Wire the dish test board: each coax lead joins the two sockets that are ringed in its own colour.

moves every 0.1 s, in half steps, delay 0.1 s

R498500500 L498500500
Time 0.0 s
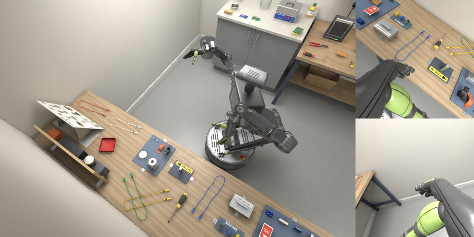C559 R511791576437554445439510579096t515488623i521606624m504606625r487607622l472604602e600822604 L548772390427567513478458588096t515512623i521394624m504394625r487393622l472396602e633749361

R498496500 L498496500
R498488500e500488500 L498490498e500490500
R498478498e500478500 L498480498e500478498
R498468498e500468500 L498468498e500468498
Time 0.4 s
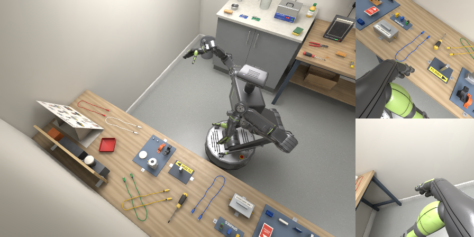C559 R512789576437554444439510579096t515488623i521606624m504606625r487607622l472604602e600821605 L548771390427567513478458588096t515512623i521394624m504394625r487393622l472396602e633748361

R498460498e500460500 L496460499e500460500
R498450500e498450502 L496450499e500456502
R498448500e498448504 L498448500e501454504
R498456500e500454502 L498456498e502458502
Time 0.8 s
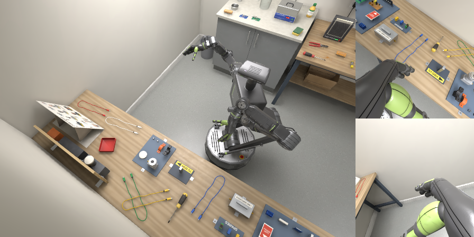C559 R512779576437554445439510579096t515488623i521606624m504606625r487607622l472604602e600812605 L548761390427567513478458588096t515512623i521394624m504394625r487393622l472396602e633740361

R498458498e500458500 L498460498e500460500
R496458498e500460500 L498460500e498460498
R496458498e500458500 L498458500e500458500
R498456500e500458500 L496456498e500458500
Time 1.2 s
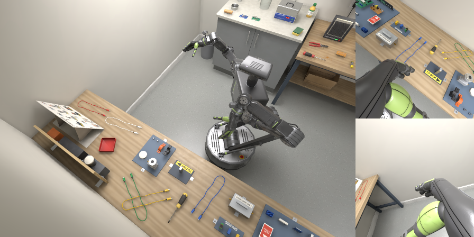C559 R511770576437554444439510579096t515488623i521606624m504606625r487607622l472604602e600802605 L548752390427567513478458588096t515512623i521394624m504394625r487393622l472396602e633731361

R498460500e500460500 L496460498e500458500
R498458498e500460500 L498460500e500458500
R498458498e500458500 L498458500e500458500
R498458500e500460500 L498458498e500460500
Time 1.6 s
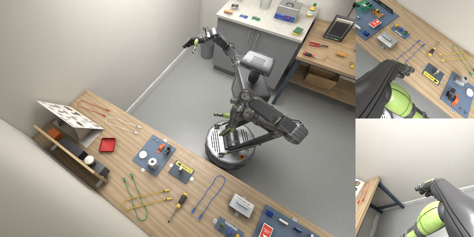C559 R511761576437554445439510579096t515488623i521606624m504606625r487607622l472604602e600793605 L548743390427567513478458588096t515512623i521394624m504394625r487393622l472396602e633722361

R498460500e500460500 L498460498e500460500
R498460498e500460500 L498460498e500460500
R498458498e500460500 L498458500e500458500
R498460498e500462498 L498462500e500460500
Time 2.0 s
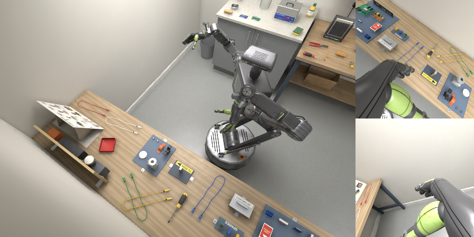C559 R511752576437554445439510579096t515488623i521606624m504606625r487607622l472604602e600784605 L548734390427567513478458588096t515512623i521394624m504394625r487393622l472396602e633713361

R498460500e500462500 L498462500e500460498
R498458500e500460500 L498460498e500460498
R498456500e500458500 L498456498e500458500
R500460498e500462500 L498460498e500460500
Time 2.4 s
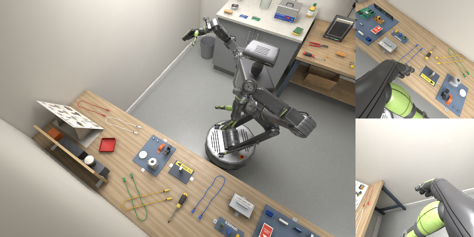C559 R511743576437554444439510579096t515488623i521606624m504606625r487607622l472604602e600776605 L548725390427567513478458588096t515512623i521394624m504394625r487393622l472396602e633704361

R500468498e501470496 L500468498e498464498
R498480498e501480496 L500480500e499472496
R498490498 L498490500
hold
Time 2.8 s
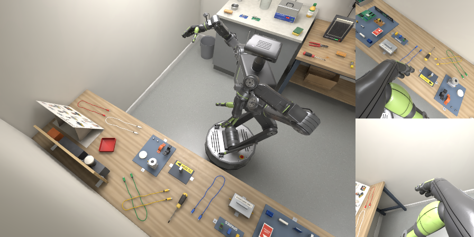C559 R511738576437554445439510579096t515488623i521606624m504606625r487607622l472604602e600769604 L548719390427567513478458588096t515512623i521394624m504394625r487393622l472396602e633696361

L500498498
hold
R500496500
hold
hold
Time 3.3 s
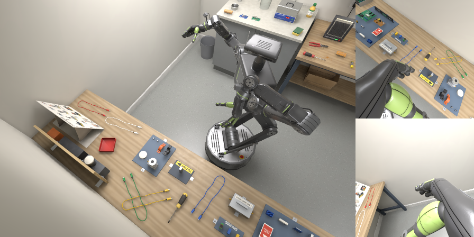C559 R511738576437554445439510579096t515488623i521606624m504606625r487607622l472604602e600769604 L548719390427567513478458588096t515512623i521394624m504394625r487393622l472396602e633696361

Li501500500m501500500r500516501l500505502
Li502500500r500543492l502529507
Li502500500m502500500r502562465l506558491
Lr503547448l507558463
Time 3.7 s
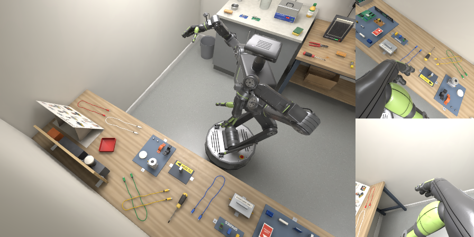C559 R511738576437554445439510579096t515488623i521606624m504606625r487607622l472604602e600769604 L548719390427567513478458588096t515512623i523395624m505394625r487426618l473416608e633696361

Ll505531455
Lr501503481l501507468
Ll500500490
Lr500499496l500500495
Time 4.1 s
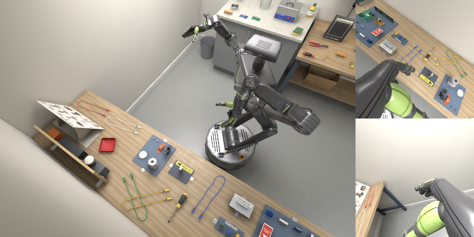C559 R511738576437554445439510579096t515488623i521606624m504606625r487607622l472604602e600769604 L548719390427567513478458588096t515512623i523394624m506394625r490461570l479462563e633696361

Ri499500500m500496500 Lr500500498l501500498
Ri497500500m500476497r500484501l500495502 Lr500500498
Ri496500500m501450480r500456492l502471507 Lr500500499l500499499
Ri495500500m502446456r502438465l506442491
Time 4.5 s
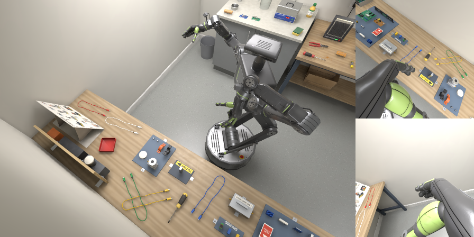C559 R511738576437554445439510579095t515488623i519606624m504589624r487596623l472600604e600769604 L548719390427567513478458588096t515512623i523394624m506394625r490460567l479462560e633696361

Rm502467457r503454448l507442463
Rm501488475r502480458l505469455
Rr501497481l501493468
Rm500499495l500502488
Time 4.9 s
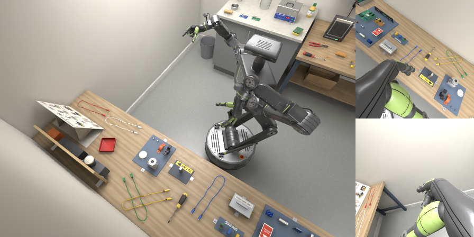C559 R511738576437554445439510579072t515488623i515605624m506544579r490540571l479538568e600769604 L548719390427567513478458588096t515512623i523394624m506394625r490460567l479461559e633696361

Rr500500498l500500496
Rr500500498l500500498
Rr500501497
Rr500500498
Rr500500499
hold
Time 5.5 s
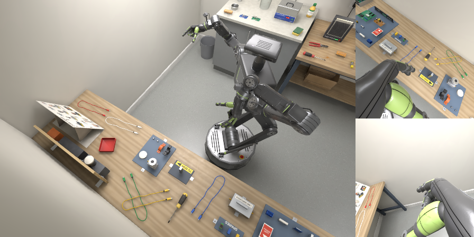C559 R511737576437554445439510579072t515488623i515605624m506544575r490540567l478539560e600769604 L548719390427567513478458588096t515512623i523394624m506394625r490460567l479461559e633696361

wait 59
R500500500
hold
hold
hold
hold
hold
R498498498
hold
hold
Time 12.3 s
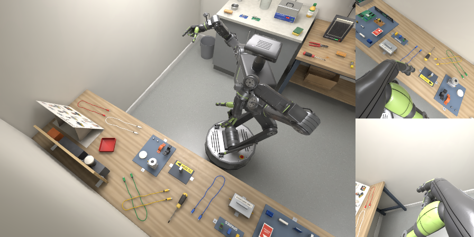C559 R511738576437554445439510579072t515488623i515605624m506544575r490540567l478539560e600769604 L548719390427567513478458588096t515512623i523394624m506394625r490460567l479461559e633696361

R500498498
hold
R499500496498500500500
R495504493492500501500
R490510487484500500500
R484514480476500499500
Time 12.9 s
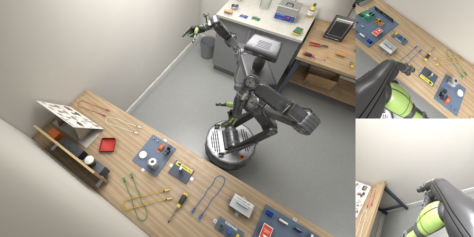C559 R511738575437552442439513578072t515488623i515605624m506544575r490540567l478539560e600770604 L548719390427567513478458588096t515512623i523394624m506394625r490460567l479461559e633696361

R481518475470500500500e503516494
R479524471462500499500e507520493
R478528465454500498500e505524489
R477530461446502495500e504530486
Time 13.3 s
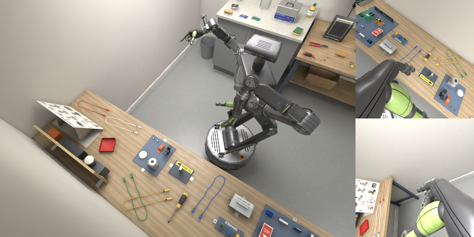C559 R507742569437536431439532573072t515488623i515605624m506544575r490540567l478539560e600773603 L548719390427567513478458588096t515512623i523394624m506394625r490460567l479461559e633696361

R475534457438502492500e504532484
R477536455433504490500e506536483
R478540451425504487500e508538481
R480542449415506483500e511542477
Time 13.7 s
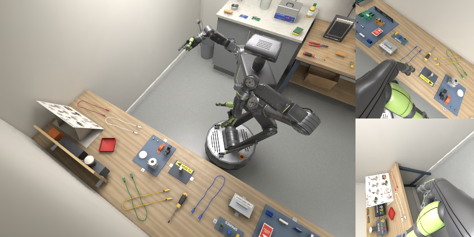C559 R501749559436504423444565551072t515488623i515605624m506544575r490540567l478539560e601780600 L548719390427567513478458588096t515512623i523394624m506394625r490460567l479461559e633696361

R482544451410506479500e513542475
R484546454407508474500e515542474
R488550454401508467500e518542470
R490552454398506465500e520542466
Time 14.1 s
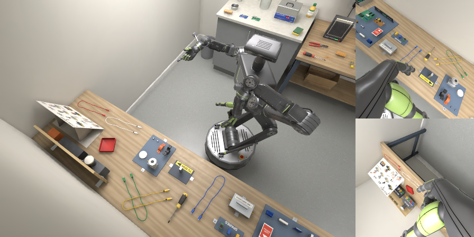C559 R497758549429466438458591497072t515488623i515605624m506544575r490540567l478539560e604789594 L548719390427567513478458588096t515512623i523394624m506394625r490460567l479461559e633696361

R493554457394508460500e523542465
R495560459391508456500e525542463
R499562460387506453500e527540461
R503564460385506451500e527538459
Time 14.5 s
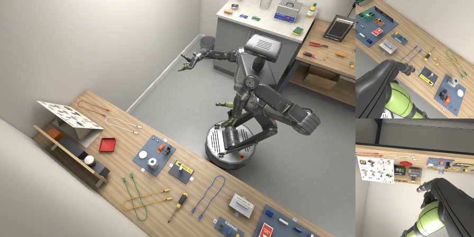C559 R495770541414454478481569430072t515488623i515605624m506544575r490540567l478539560e608798587 L548719390427567513478458588096t515512623i523394624m506394625r490460567l479461559e633696361

R507566461387504450500e530536457
R511568459387504450500e532532456
R515570458385506449500e534530454
R519568458387506452500e532528454
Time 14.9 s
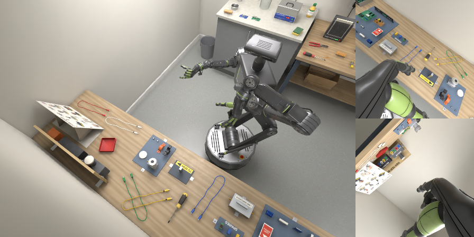C559 R496786534402485511490496401072t515488623i515605624m506544575r490540567l478539560e614806577 L548719390427567513478458588096t515512623i523394624m506394625r490460567l479461559e633696361

R521566458391506456500e532524456
R523562459394506458500e532520456
R525558459396508459500
R530554457400510461500e530514455
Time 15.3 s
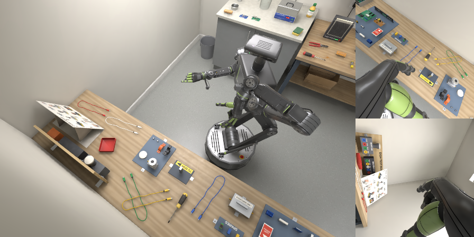C559 R501802524404528510473430434072t515488623i515605624m506544575r490540567l478539560e621811567 L548719390427567513478458588096t515512623i523394624m506394625r490460567l479461559e633696361

R529554459406512464500e530514457
R529548463413512469500e527510461
R528542467423512472500e525506465
R528538469429514475500e522504467
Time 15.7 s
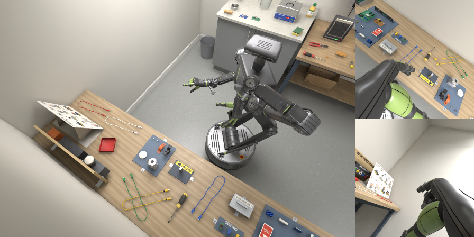C559 R508814515415551490449414494072t515488623i515605624m506544575r490540567l478539560e628814558 L548719390427567514478458588096t515512623i523394624m506394625r490460567l479461559e633696361

R526534471434514478500e520504468
R523530475444512479500e518504472
R521524478454512482500e515502478
R518520482459512487500e512500481
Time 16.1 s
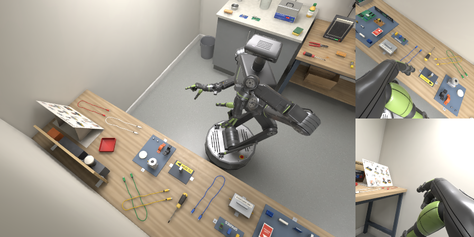C559 R514821508422556473438431537072t515488623i515605624m506544575r490540567l478539560e632815551 L548719390427567514478458588096t515512623i523394624m506394625r490460567l479461559e633696361

R514516486469508490500e510500485
R511512491477506491500e507500489
R507506495485504494500e505500493
hold
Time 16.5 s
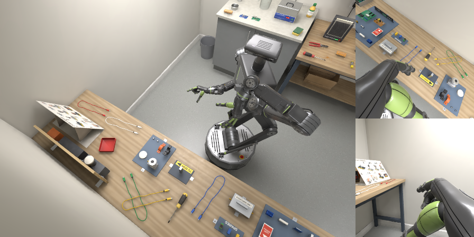C559 R518824504424555466436445555072t515488623i515605624m506544575r490540567l478539560e635815547 L548719390427567514478458588096t515512623i523394624m506394625r490460567l479461559e633696361

hold
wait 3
R498500504
R497500506
hold
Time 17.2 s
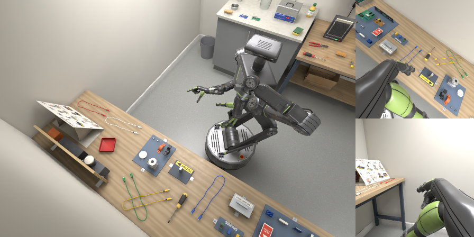C559 R518824504424554465436446555072t515488623i515605624m506544575r490540567l478539560e635815547 L548719390427567514478458588096t515512623i523394624m506394625r490460567l479461559e633696361

hold
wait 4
B501500500
B504499500
B509497499
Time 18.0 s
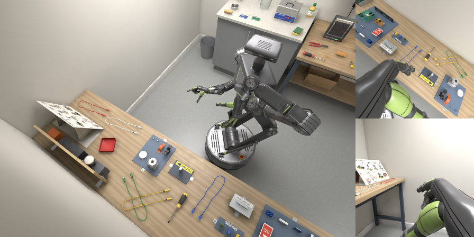C559 R518824504424554465436446555072t515488623i515605624m506544575r490540567l478539560e635815547 L548719390427567514478458588096t515512623i523394624m506394625r490460567l479461559e633696361

B514494498
B520492498
B525490498
B530489498
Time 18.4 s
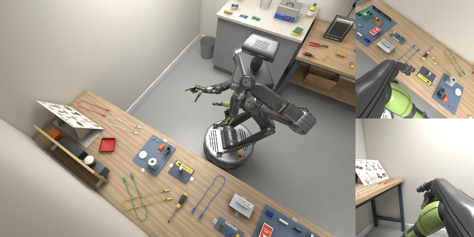C559 R512824507423554466437446556072t515488623i515605624m506544575r490540567l478539560e629815549 L543719392427567514478458588096t515512623i523394624m506394625r490460567l479461559e627695363

B535487497
B539486496
B543484496
B547482496
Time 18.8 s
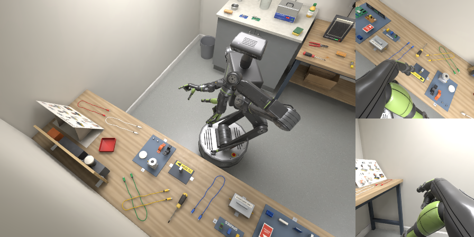C559 R498824513423554466437446556072t515488623i515605624m506544575r490540567l478539560e615815555 L527719398427567515479458588096t515512623i523394624m506394625r490460567l479461559e611696368

B551480495
B555479495
B558479495
B561477495
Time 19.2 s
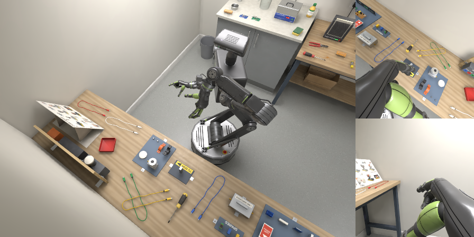C559 R476824523423554467438446557072t515488623i515605624m506544575r490540567l478539560e594815563 L504719407427567516480458589096t515512623i523394624m506394625r490460567l479461559e588695376

B563476494
B565475494
B567475494
B568474493
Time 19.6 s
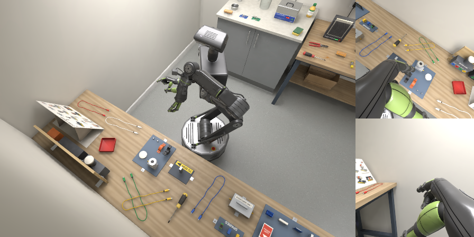C559 R450824535422554469439446558072t515488623i515605624m506544575r490540567l478539560e568815573 L475719419428567517482458589096t515512623i523394624m506394625r490460567l479461559e559696386

B569474493
B570474494
B570474494
B569474494
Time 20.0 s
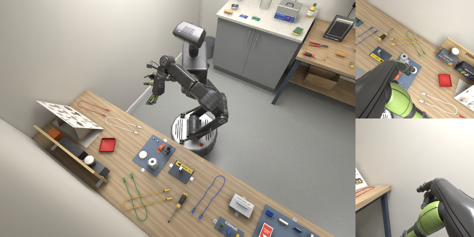C559 R421824549422554470440446559072t515488623i515605624m506544575r490540567l478539560e540815585 L444719433428567518484458589096t515512623i523394624m506394625r490460567l479461559e527696398

B569473493
B567474494
B567475494
B564476494
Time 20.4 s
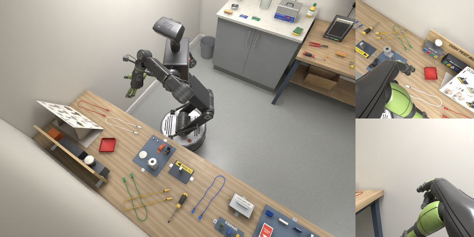C559 R389824566421554472441446560072t515488623i515605624m506544575r490540567l478539560e506815600 L410719449428567520485458590096t515512623i523394624m506394625r490460567l479461559e488696414

B562477494
B559478495
B556479495
B552480495
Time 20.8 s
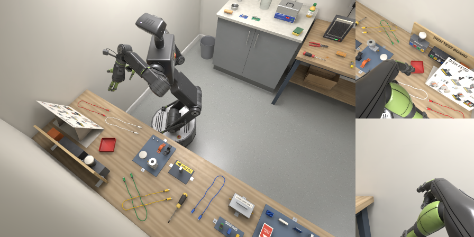C559 R366824578421555473442446561072t515488623i515605624m506544575r490540567l478539560e487815609 L385719460429567521487458590096t515512623i523394624m506394625r490460567l479461559e467696423

B548482495
B544484496
B541485496
B537486497
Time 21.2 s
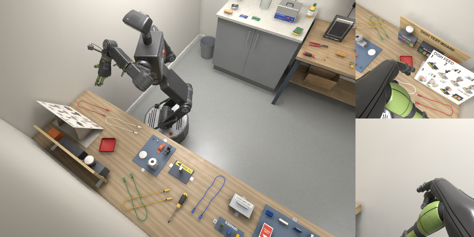C559 R346824589420555474443446562072t515488623i515605624m506544575r490540567l478539560e468815618 L363719471429567522488458590096t515512623i523394624m506394625r490460567l479461559e445696433

B532488497
B527490498
B522492498
B516493499
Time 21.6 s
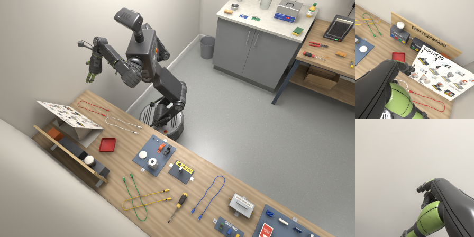C559 R332824596420555475443446563072t515488623i515605624m506544575r490540567l478539560e454815625 L349719479429567522489458590096t515512623i523394624m506394625r490460567l479461559e430696439

B511495499
B506498499
hold
hold
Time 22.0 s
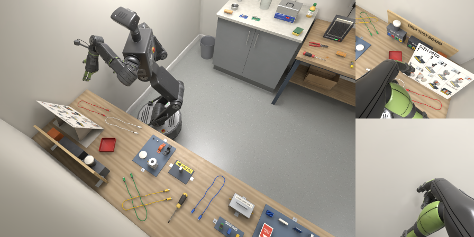C559 R328824600420555475444446563072t515488623i515605624m506544575r490540567l478539560e450815627 L344719482429567522489458590096t515512623i523394624m506394625r490460567l479461559e424696442

hold
hold
hold
hold
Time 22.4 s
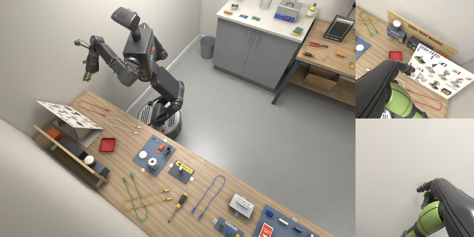C559 R328824599420554475444446563072t515488623i515605624m506544575r490540567l478539560e450815627 L344719481429567523489458590096t515512623i523394624m506394625r490460567l479461559e425696442

hold
hold
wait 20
Rt500501501i500498501 L494502501498500500500t500499500i500501500m500501500
Rt500512501i500483499 L472516495492500499500t500488501i500515501m500512500
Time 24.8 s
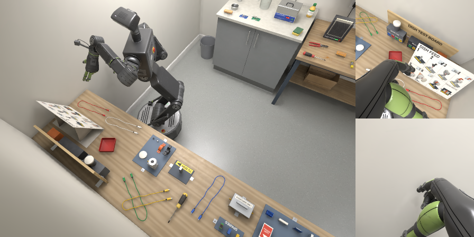C559 R328824599420554475444446563072t515488623i515605624m506544575r490540567l478539560e450815627 L344719481429567523489458590096t515512623i523394624m506394625r490460567l479461559e424696442

L447534485486502498500
Rt500513501i500487495 L422552476482504500500t500486501i501513500m500512500
Ri501487483 L404564466480508499500t500489500i501511500m500512500
Rt500504497i501489485 L399566457484514498500t500488500i500505500m500512500
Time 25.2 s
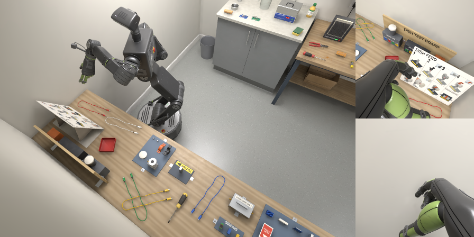C559 R328824599420554475444446563050t515501626i515588622m506544575r490540567l478539560e450815627 L334726478430569517490466594077t515499624i523410625m506406625r490460567l479461559e418694442

Rt500506493i501491490 L397564451490522497500t500494500i500505500m500506500
Rt500511485i501491498 L398562443496528498500t500495500i500504500m500505500
Rt501510484i501495500 L399560437502532496500t500495500r500500499
Rt501510489i501495500 L400558431507536495500t502474496i499512499m500513497r500500497l500500498
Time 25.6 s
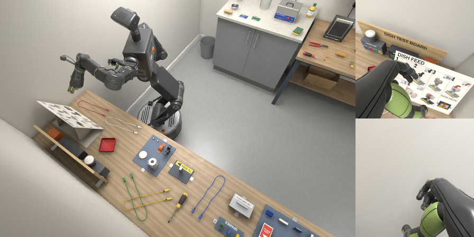C559 R328824599420555475444446563033t516510618i516573608m506544575r490540567l478539560e450815627 L312740467435572522504474596057t515489624i524418625m506417625r490460567l479461559e405701436

Rt501509495i500497500 L400556431509540493500t500491499i499505500m500505499r500500499l501500500
Rt501510499i500497500 L404552431511544491500t500506500i500498500m500498500r500500501l500500501
Rt500507498i501492497m500500499r500501498l500501499 L410548430513544490500m500494502
Rt500501500i500499500m501500500r500500499l501500500 L424540434511538489500e440496515
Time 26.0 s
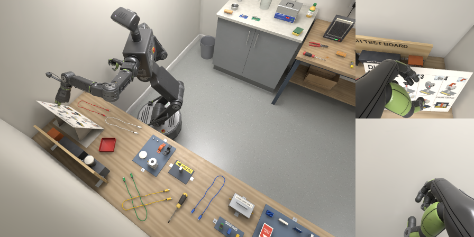C559 R328824599420555475444446563018t517523607i517568608m506544574r490540567l478539560e450815627 L291753453450574545530467589039t515478623i523424625m506424624r490460565l479461559e396715430

Rt500501500m500500501 L435532441509534489500e430480527
Rt500502499i500498499m499500500 L440522450509532491500e417486534
Rt501514495i502486493m500500497r500501498l500500498 L443520455509530491500e409506537
Rt501500500i500501500m500500499r500500501l500501500 L450516461507526493500
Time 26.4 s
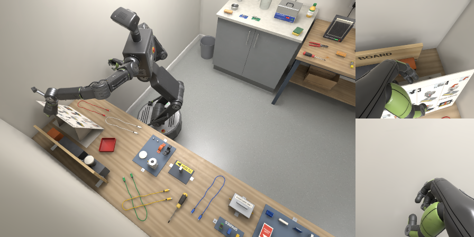C559 R328824599420555475444446563013t517526606i517566607m506544575r490540566l479539560e450815627 L277761441471573562549456575052t515487624i524420625m506420626r490460566l478461560e380713435

Rt500497502m500500501r500500501 L458514466505522495500
Rl500500501 L474508481504514497500
L490502497
Rt500499500
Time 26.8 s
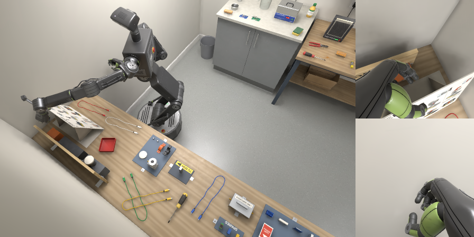C559 R328824599420555475444446563012t517528606i518566607m506543574r490540566l479540560e450815627 L268765435486571569559450564052t515487624i524420625m506420626r490460566l478461560e362719443

hold
L504496501
hold
hold
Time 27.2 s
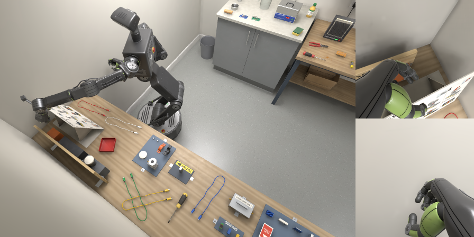C559 R328824599420555475444446563013t517527606i518567607m506543574r490540566l479539560e450815627 L268765435486571569559450563052t515487624i524420625m506420626r490460566l478461560e362719444

R504498501 L504496502
R504498501
hold
hold
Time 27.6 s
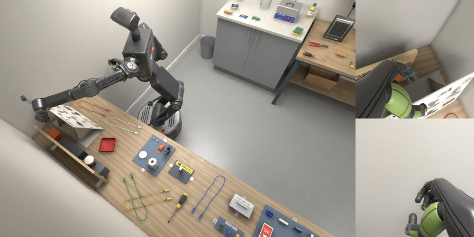C559 R328824599420555475444446563013t517527606i518567607m506543574r490540566l479539560e450815627 L268765434486571569559450564052t515487624i524420625m506420626r490460566l478461560e362719443

hold
L503522521
L505546537t500493500i500506500m500506499
L511554540i500503500m500503499r500500499
L516552536t502473495i499512498m500513497r500500498l501500498
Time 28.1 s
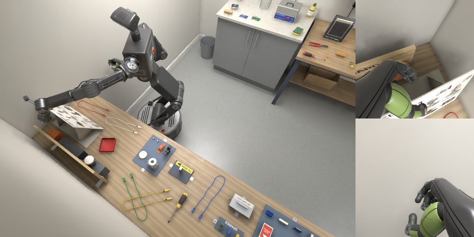C559 R328824599420555475444446563013t517527606i518567607m506543574r490540566l479539560e450815627 L269770438486571569559450564050t515486624i524421625m506421625r490460566l478461560e364719442

L518550531t500496500i500505500m500504500r499500500l501500500
L517542526t499500501i500504501m500503501r500500501
L512526516t499497500i500503500m500502500r500500501
Lt503470489i499514496m500514495r500499498l500500498
